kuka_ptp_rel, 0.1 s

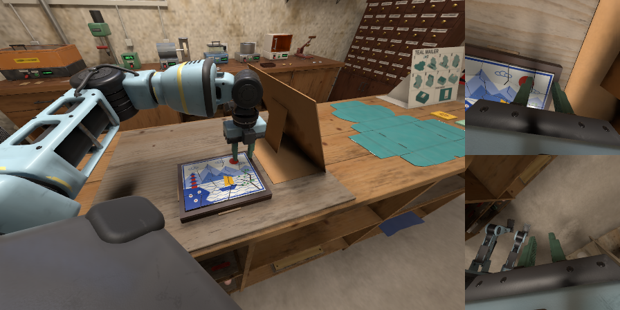R joints 135 55 -83 125 -76 99 42, 415 -230 103, 0 0 -100, 50 -87 0, 25. L joints 136 49 -97 102 97 -90 108, 530 257 55, 1 1 -100, 82 -58 0, 39. Torso joints 297. Base. Head 38 41. Camera 214 52 385, 59 46 -66, 61 -79 0

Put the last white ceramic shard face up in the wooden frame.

L: PTP_REL {A1 0.34, A2 -0.37, A3 -0.07, A4 -0.18, A5 -0.19, A6 -0.62, A7 0.14}
L: GRIP(16.2)
